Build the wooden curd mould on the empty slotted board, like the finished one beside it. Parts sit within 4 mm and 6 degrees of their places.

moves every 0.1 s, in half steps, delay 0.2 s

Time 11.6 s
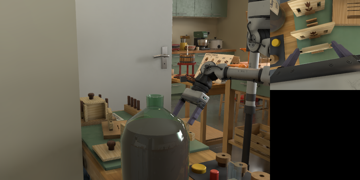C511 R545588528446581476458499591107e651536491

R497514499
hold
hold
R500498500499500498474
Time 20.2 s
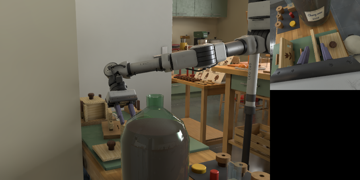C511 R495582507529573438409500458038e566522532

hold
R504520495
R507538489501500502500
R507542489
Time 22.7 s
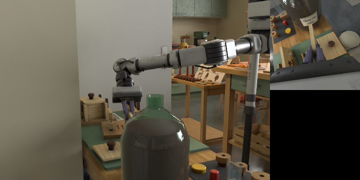C511 R495575507508573433401499487011e575516519

R492482519500538500500
R492486521500538500500
R492490521500536500500
R490492522500536500500
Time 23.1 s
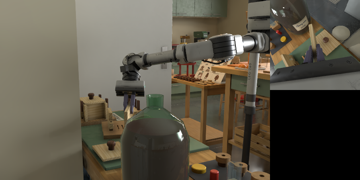C511 R493571512486573433402499519011e581512512

R491496524500538500500
R494500525500538500500
R492502526500538500500
R490504527502536499500
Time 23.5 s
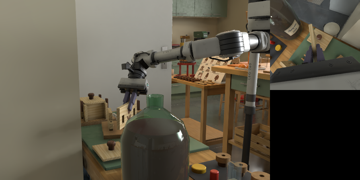C511 R491570517468573440411499546011e586510507

R492506526502536499500
R492508526500538500500
R493512527500538500500
R494514529500538500500
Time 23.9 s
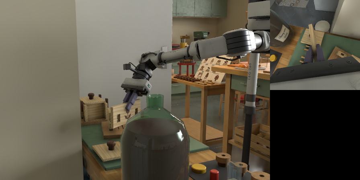C511 R490572522454573450425499566011e591509503

R494518529500538500500
R494520529500536500500
R493522530500536500500
R494526529500538500500
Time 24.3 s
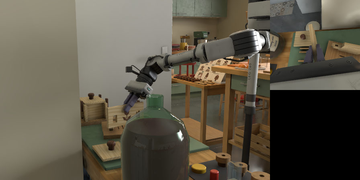C511 R488576529440573466450499587011e596510500

R497532530502538499500
R495534531502536499500
R497538525500530500500
R498534520501524502500
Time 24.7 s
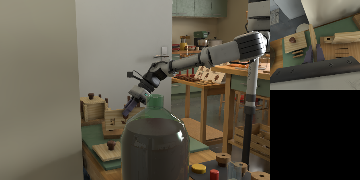C511 R487583535434573484475499597011e599513499

R500520512501514502500e500500500
Re498494501
hold
hold
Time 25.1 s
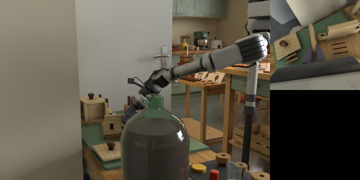C511 R487587538432573490484499599011e599514498

R498506501
R496508505
R496506509
R497502511
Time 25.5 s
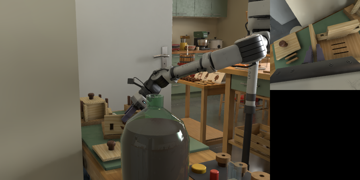C511 R486588538432573490484499599011e599515499

R498500513
R498500515
R496500521
R496498524
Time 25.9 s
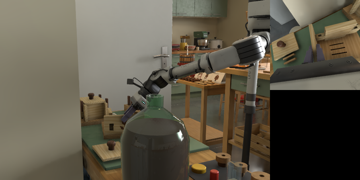C511 R486588541432573490484499599011e597516500

R495498526498500501500
R495498526
R496498524
R497498518
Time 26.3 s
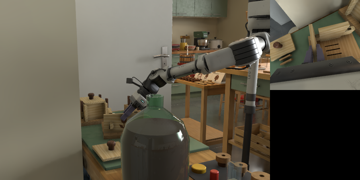C511 R485588546432572489484499599011e595517502

hold
R499500503
hold
hold
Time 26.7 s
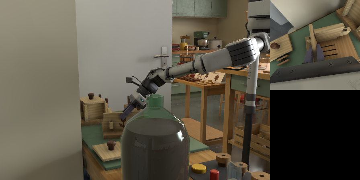C511 R484588549432572489484499599011e593517503

R500500500500500500516
hold
hold
hold
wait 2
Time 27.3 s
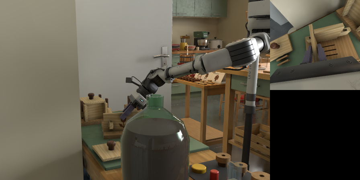C511 R484588549432573489484499599027e593517503

R502496499
R507474500
R514452501500498500500e510460489
R521440499500490500500
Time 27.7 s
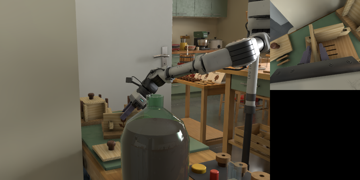C511 R485587549432573489484499599027e594516502

R524438497500480500500
R527446491502472499500
R529460487502466499500
R532472483502464499500
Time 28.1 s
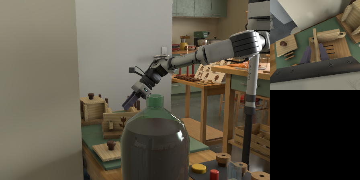C511 R489574548433572483474499596027e595509501

R531480481499464498503
R530486480499462498500
R530492480500462500504e488492507
R530498480502464499500
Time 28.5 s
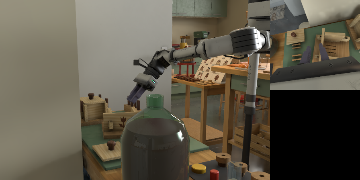C511 R496568544441573466449499586028e594507502

R532500479502464499500
R533506480500464500500
R531506481500464500503
R530506480502464499500
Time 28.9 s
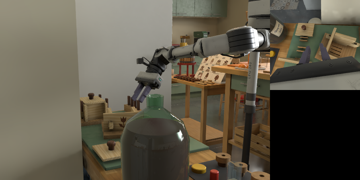C511 R503568540453574452427498568031e592508503

R530508477502464499500
R532512479500464500500e486494508
R531512481499464498503e485480509
R531512481501464497500
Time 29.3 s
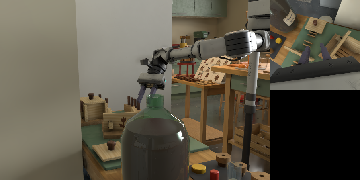C511 R511570535470575441410498543034e590509504

R530514480502464499500
R530518480502462499500
R531516481502464499500
R529518482500464500500
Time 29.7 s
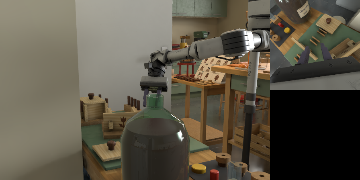C511 R517573531486575436402498520037e588511506

R529520482500464500500
R527520483502464499500
R527520483502464499500
R526520485502464499500
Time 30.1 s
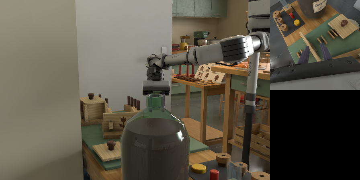C511 R524577526506576435401499489037e588517506

R522520487500466500500
R515516491500470500500
R510512494502476499500
R505506497
